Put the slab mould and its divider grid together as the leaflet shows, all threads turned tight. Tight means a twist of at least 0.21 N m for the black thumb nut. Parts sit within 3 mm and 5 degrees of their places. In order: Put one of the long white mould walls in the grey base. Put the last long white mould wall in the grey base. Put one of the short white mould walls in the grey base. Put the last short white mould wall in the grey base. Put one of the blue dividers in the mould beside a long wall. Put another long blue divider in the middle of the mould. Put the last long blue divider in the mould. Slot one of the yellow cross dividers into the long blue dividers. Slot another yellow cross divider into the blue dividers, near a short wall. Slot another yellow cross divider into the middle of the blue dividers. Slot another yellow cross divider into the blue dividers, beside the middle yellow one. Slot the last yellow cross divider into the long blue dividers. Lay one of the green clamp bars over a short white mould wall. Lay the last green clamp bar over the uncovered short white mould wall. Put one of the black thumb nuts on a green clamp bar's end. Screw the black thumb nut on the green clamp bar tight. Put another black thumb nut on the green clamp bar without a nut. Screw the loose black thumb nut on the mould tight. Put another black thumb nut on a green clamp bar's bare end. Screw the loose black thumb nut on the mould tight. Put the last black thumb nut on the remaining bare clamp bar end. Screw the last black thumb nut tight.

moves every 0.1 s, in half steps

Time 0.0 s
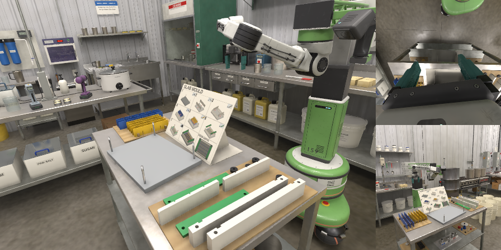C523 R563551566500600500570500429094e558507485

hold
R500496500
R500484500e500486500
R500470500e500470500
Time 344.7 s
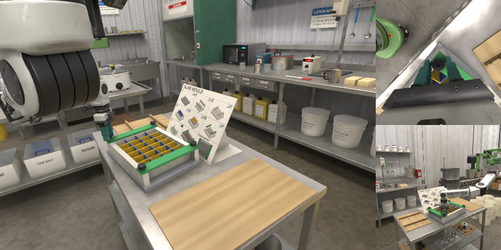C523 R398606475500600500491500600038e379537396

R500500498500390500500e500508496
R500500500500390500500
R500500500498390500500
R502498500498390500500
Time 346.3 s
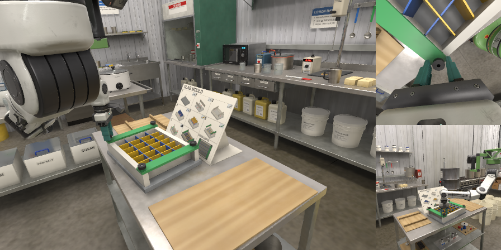C523 R398606475500600500517500401038e382547394

R500500498500390500500e506514500
R500500500500398500500
R500498500500436500500
R502498500500476500500
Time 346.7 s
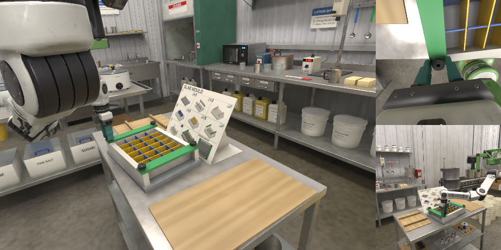C523 R398606475500600500569500427038e383550393

hold
R500500500500500500462
hold
hold
hold
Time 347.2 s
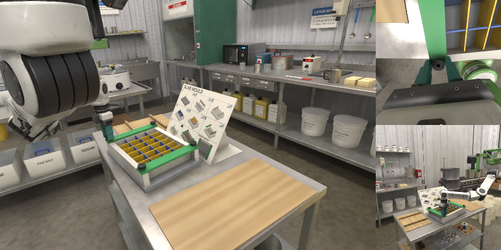C523 R398606475500600500569500428036e384550394

hold
hold
R500500500500508500500
R500500500500544500500
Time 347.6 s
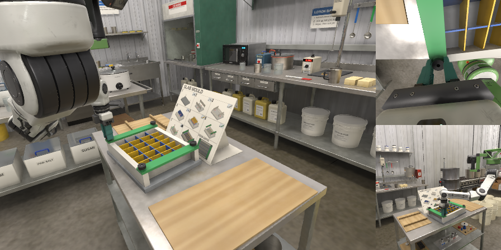C523 R398606475500600500564500424028e383550394

R500500500500584500500e492484501
R500500500500606500500
R500500500500610500500
R500500500500610500500e492484501
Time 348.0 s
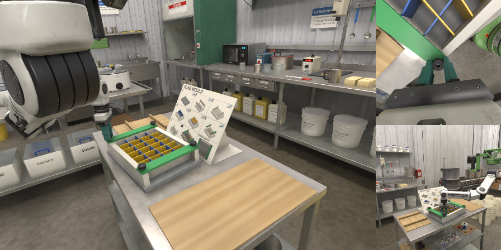C523 R398606475500600500494500400028e382548394

R500500500500610500500
R500500500500610500500
R500500500500610500500e494484504
R500500500500610500500
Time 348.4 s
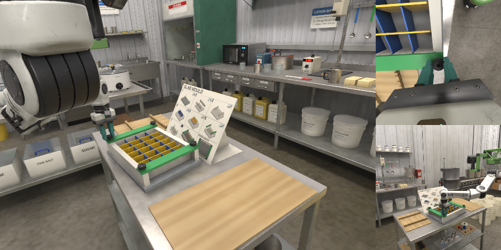C523 R398606475500600500424500435028e381544394

R500500500500610500500
R500500500500610500500e494484502
R500500500500610500500
R500500500500610500500
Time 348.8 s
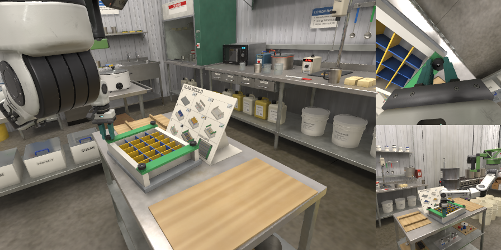C523 R398606475500600500400500510028e380541395

R500500500500610500500e496486502
R500500500500610500500
R502500500500610500500
R502500500500610498500
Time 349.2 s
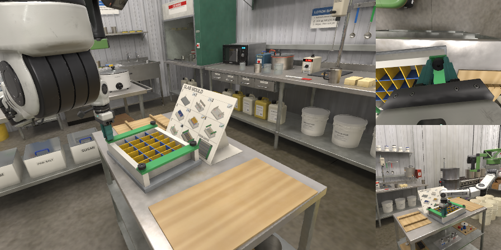C523 R398606475500600500438500578028e379539395

R502500500500610498500e498488502
R500500500500610500500
R500500500500610500500
R500500500500610500500e498490504
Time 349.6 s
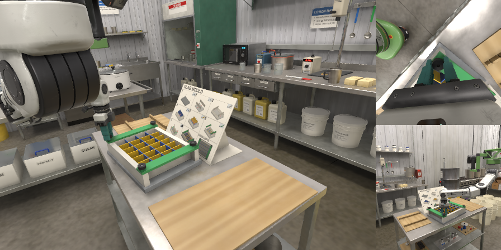C523 R398606475500600500503500600028e379537395

R502500500500610500500
R502500500500610500500
R502500500500610500500e498488504
R500500500498610500500
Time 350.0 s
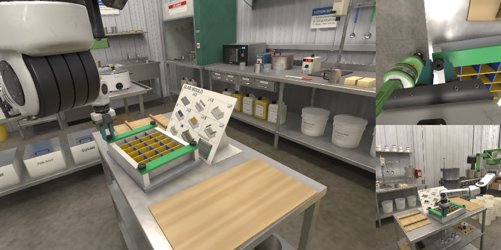C523 R398606475500600500581500559028e378535396

R500500500498604500500
R500500498500566500500
R500500498500524500500
hold
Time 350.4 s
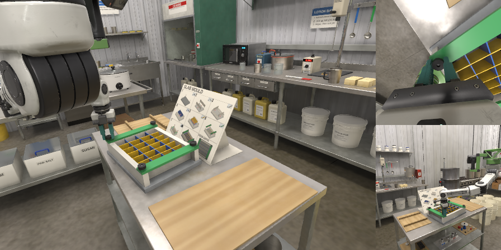C523 R398606475500600500597500523028e378534396

hold
R500500500500500500510
hold
hold
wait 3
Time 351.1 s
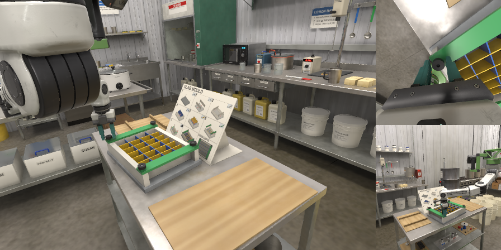C523 R398606475500600500597500523038e378534396

R500498498500492500500
R500498498500456500500
R500498500500416500500e502504502
R500500500500394500500
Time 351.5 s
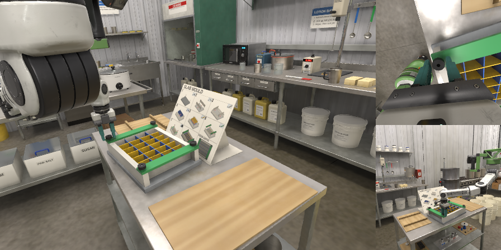C523 R398606475500600500580500560038e378535396

R500500500500390500500e502504500
R500500500500390500500
R500498500500390500500
R502500498500390500500e502510502
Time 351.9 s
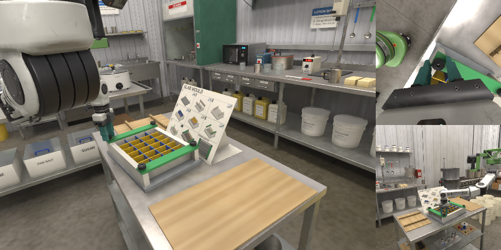C523 R398606475500600500511500599038e378537396

R500500500500390500500
R500500500500390500500
R500498500500390500500e502506500
R500498500498390500500
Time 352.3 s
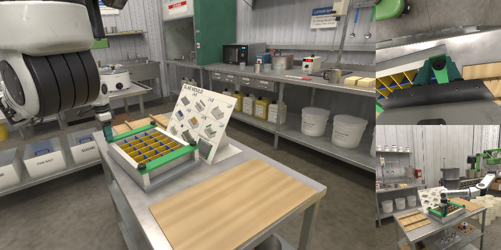C523 R398606475500600500436500577038e379539395

R500500500500390500500
R502502500500390500500e502508498
R500498500500390500500
R500498500500390500500
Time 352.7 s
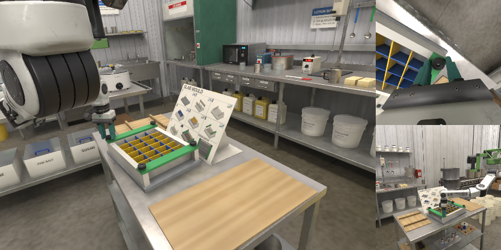C523 R398606475500600500401500517038e379540395

R500500498500390500500
R500500498500392500500e504512500
R500498500500392500500
R500500500500390500500
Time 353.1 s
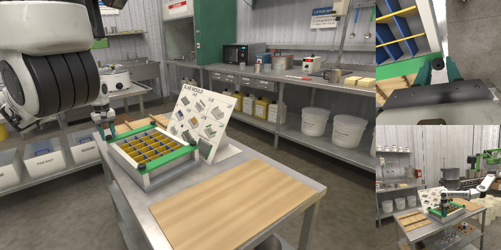C523 R398606475500600500425500433038e380543394

R500500500500390500500e506512500
R500500500500390500500
R500500500500390500500
R502500500500390500500e506514498
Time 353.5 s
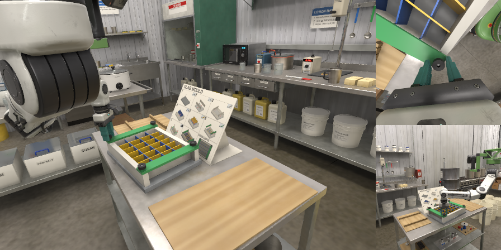C523 R398606475500600500497500400038e382547394

R500498500500390500500
R498500498500390500500
R500500500500398500500e506512498
R500498500500434500500
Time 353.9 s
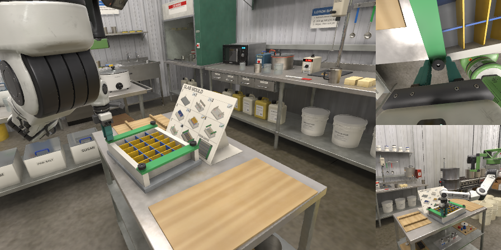C523 R398606475500600500565500424038e383550394

hold
hold
R500500500500500500462
hold
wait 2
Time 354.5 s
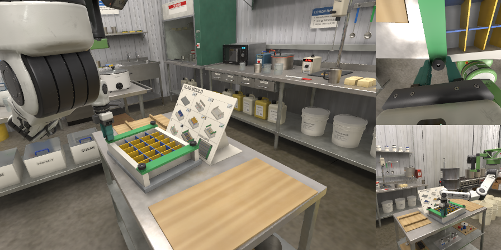C523 R398606475500600500569500428038e383550394

hold
hold
R500500500500508500500
R500500500500546500500
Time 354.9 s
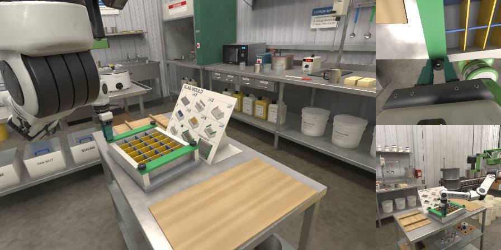C523 R398606475500600500568500426027e383550394

R500500500500586500500
R500500500500606500500e490480501
R500500500500608500500
R500500500500610500500
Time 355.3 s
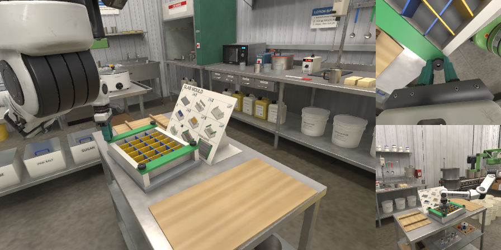C523 R398606475500600500495500400027e382547394

R500500500500610500500
R500500500500610500500e492484501
R500500500500610500500
R500500500500610500500
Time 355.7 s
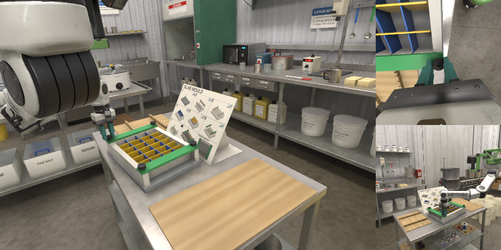C523 R398606475500600500424500435027e380544394

R500500500500610500500e494484500
R500500500500610500500
R500500500500610500500
R500500500500610498500e496488502
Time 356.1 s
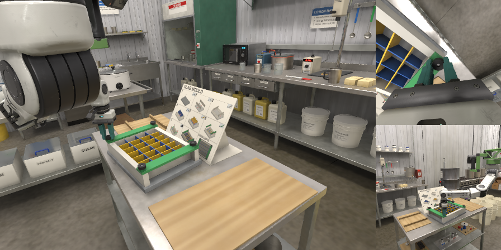C523 R398606475500600500400500510027e380541395

R500500500500610500500
R500500500500610500500
R502500500500610500500e498488502
R500500500500610500500
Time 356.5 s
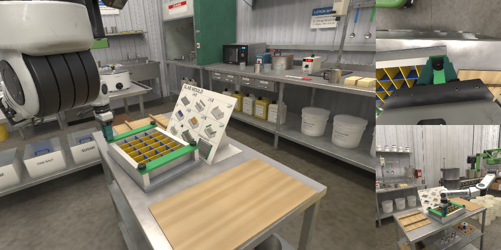C523 R398606475500600500438500578027e379539395

R500500500500610500500
R500500500500610500500e499490506
R500500500500610500500
R500500500500610500500
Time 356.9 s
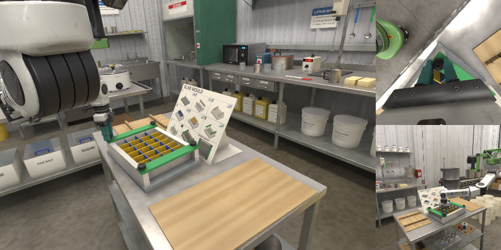C523 R398606475500600500513500599027e378537395

R500500500500610500500e498488504
R500500500500610500500
R500500500500610500500
R500500500500610500500
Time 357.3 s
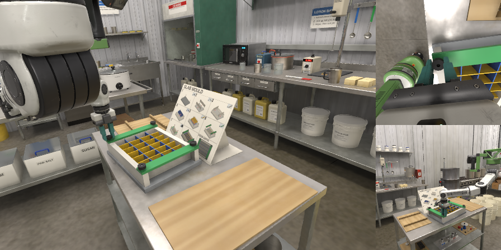C523 R398606475500600500581500559027e378535396

R500500500500602500500e500490506
R500500500500566500500
hold
hold
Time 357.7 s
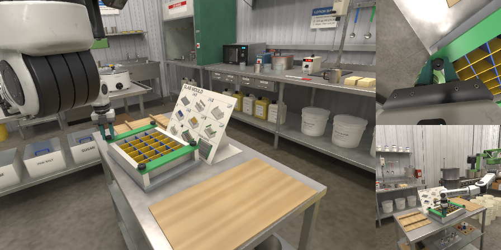C523 R398606475500600500597500524027e378534396

hold
R500500500500500500510
hold
hold
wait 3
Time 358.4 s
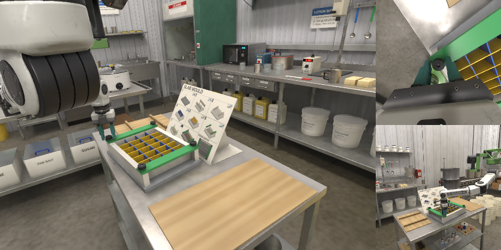C523 R398606475500600500597500524037e378534396

R500498498500476500500
R500498498500434500500
R500500500500402500500
R500500500500392502500e502504502
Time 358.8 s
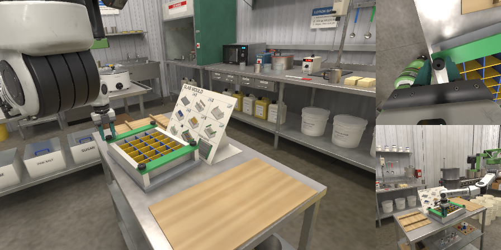C523 R398606475500600500580500561037e378535396

R502498500500390500500
R500498500500390500500
R500500500500390500500e502506500
R502500500498390500500
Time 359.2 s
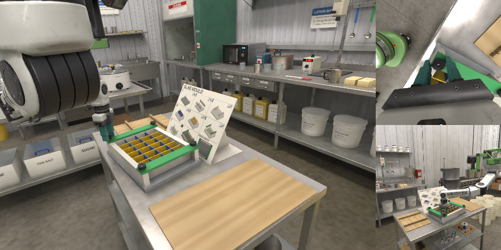C523 R398606475500600500511500599037e378537396

R500500500500390500500
R500500500500390500500e502510498
R500498498500390500500
R500498500500390500500
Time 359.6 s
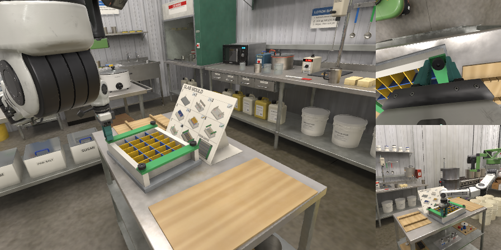C523 R398606475500600500436500577037e379539395

R500502500500390500500e502508498
R500500500500390500500
R500498500500390500500
R500500500500390500500
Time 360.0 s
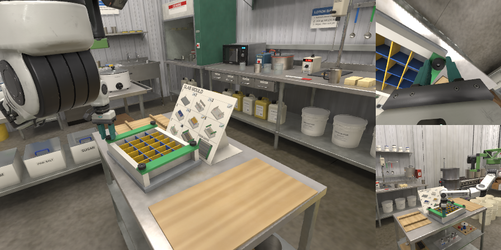C523 R398606475500600501400500507037e379541395

R500500500500390500500e504510500
R500500500500392500500
R500498498500392500500
R502500498500390500500e504512498
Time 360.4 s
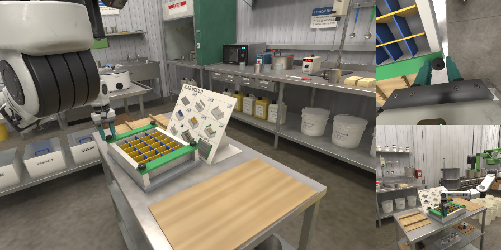C523 R398606475500600500425500434037e380544394

R500500500500390500500
R500498500500390500500
R500500500500390500500e506512500
R500500500500390500500
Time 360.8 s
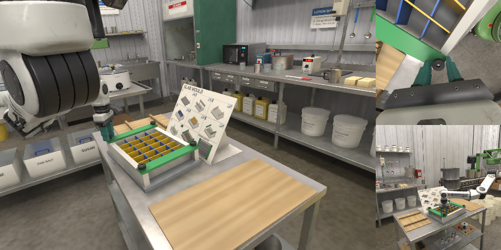C523 R398606475500600500496500400037e382547394

R498500500500390500500
R500500498500390500500e508516497
R500500500500414500500
R500498500500456500500
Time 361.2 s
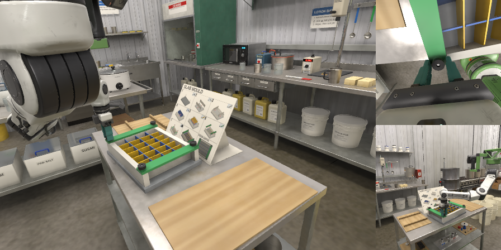C523 R398606475500600500565500424037e383550394

hold
hold
R500500500500502500462
hold
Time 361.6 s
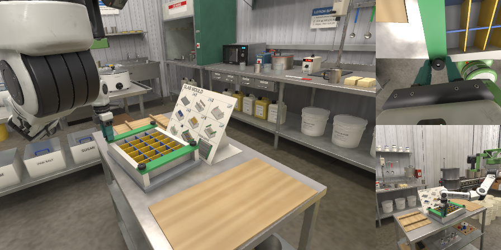C523 R398606475500600500569500428037e383550394

hold
hold
hold
hold
